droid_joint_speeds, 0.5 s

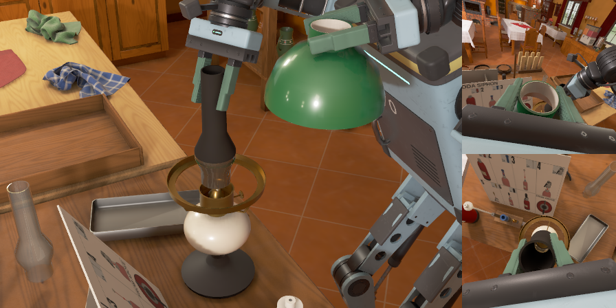R joints 135 1 -78 70 -89 88 -146, 549 91 394, 33 25 -91, 60 -80 0, 40. L joints 143 70 -65 131 -102 69 -129, 447 241 546, 91 -33 -26, -35 -94 0, 57. Torso joints 424. Base. Camera 789 884 825, -27 -79 -54, -94 33 0

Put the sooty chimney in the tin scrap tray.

[0.10, 0.22, 0.03, -0.17, 0.02, 0.16, -0.14, 0.69, 0.00, 0.00, 0.00, 0.00, 0.00, 0.00, 0.00, 0.53, 0.000, 0.000, 0.000, 0.000]
